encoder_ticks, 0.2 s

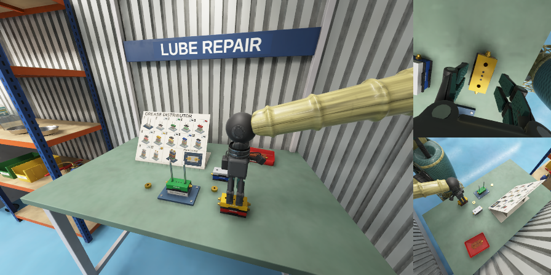R joints 150 38 52 128 -50 -71 -8, 509 -110 83, -1 0 -100, -97 25 1, 66. Torso joints 408. Base. Camera 143 -3 434, 93 -2 -38, -3 -100 0
3750,2486,2638,3506,1476,1242,1952,66,408,0,0,2048

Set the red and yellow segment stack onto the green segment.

3735,2482,2623,3522,1451,1269,1964,66,408,0,0,2048
